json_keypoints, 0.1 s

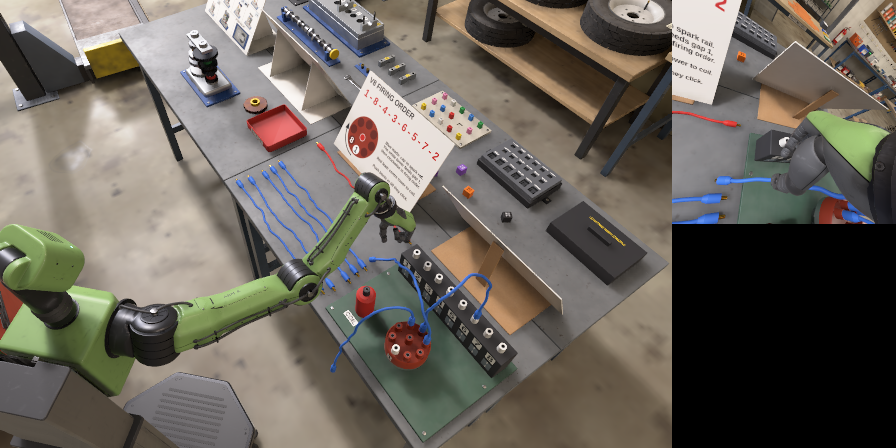R 502 -633 1005, -16 13 -98, 27 -95 -17, 16, tips 15 25 124, 15 69 126, 6 43 74, -10 40 66. Base. Camera -262 -614 2113, 57 11 -81, 19 -98 0
{"arm": {"points": [521.5, -648.3, 1122.5, 497.5, -615.5, 1008.2, 507.4, -649.5, 1002.0], "thumb": [14.9, 25.0, 124.3], "index": [15.1, 68.8, 125.9], "middle": [6.2, 43.0, 73.8], "ring": [-10.0, 40.1, 65.9]}, "base": [0.0, 0.0, 0.000]}

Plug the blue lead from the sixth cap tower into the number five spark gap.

{"arm": {"points": [548.8, -622.3, 1067.1, 520.0, -589.9, 953.8, 530.5, -623.7, 947.1], "thumb": [14.8, 25.7, 124.4], "index": [14.9, 68.6, 125.9], "middle": [6.1, 43.1, 74.0], "ring": [-10.0, 39.9, 65.9]}}
